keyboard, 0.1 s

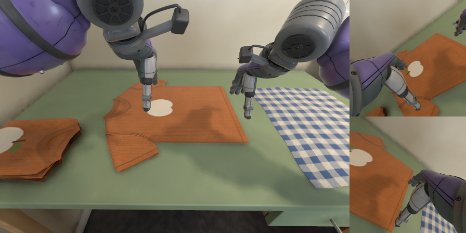R 183 242 366, 0 100 0, 1 0 100, 96, tips 15 -12 123, 21 106 124, 4 106 125, -13 107 122. L -59 190 330, 0 100 0, 0 0 -100, 96, tips 15 12 123, 21 -106 124, 4 -106 125, -13 -107 122. Base. Head 0 39. Camera 1135, 0 63 78, 100 0 0

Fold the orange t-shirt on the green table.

L> a2 f1 w1
